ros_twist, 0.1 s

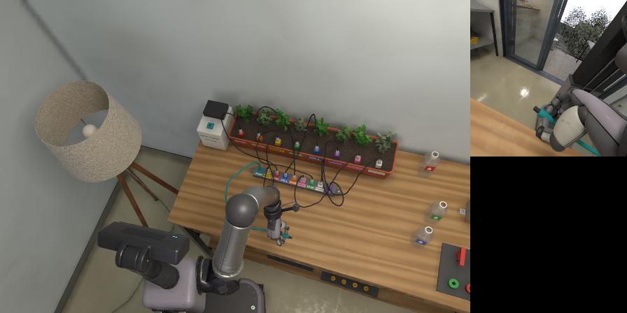R 243 -348 1003, -4 -43 -90, -90 41 -16, 2, tips 15 28 90, 17 48 92, 6 38 52, -8 37 46. Base. Camera -145 -387 2460, 44 14 -89, 3 -99 -15

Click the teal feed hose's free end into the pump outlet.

twist: {linear: {x: 0.000, y: 0.000, z: 0.000}, angular: {x: 0.00, y: 0.00, z: 0.00}}
gripper: {position: 0.000}
thumb: {thumb_x: 0.000, thumb_y: 0.000, thumb_z: 0.000}
index: {index_x: 0.000, index_y: 0.000, index_z: 0.000}
middle: {middle_x: 0.000, middle_y: 0.000, middle_z: 0.000}
ring: {ring_x: 0.000, ring_y: 0.000, ring_z: 0.000}
cmd_vel: {linear: {x: 0.049, y: 0.277}, angular: {z: 0.00}}
